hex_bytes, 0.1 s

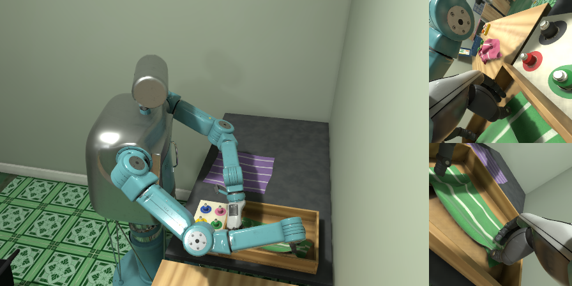R 246 1021 797, 17 98 -5, 24 0 97, 21, tips 15 29 124, 21 65 125, 4 65 125. L 61 1021 843, 32 94 -8, 24 0 97, 22, tips 15 -28 124, 21 -65 125, 4 -65 125. Base. Camera 1072, -2 58 81, 100 4 0

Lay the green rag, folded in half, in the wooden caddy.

7DE80D726800800800B1F7FF8468008007BA8008007BB8007C681272680682D7FFAF87FF7BA800800846800800845800800800800
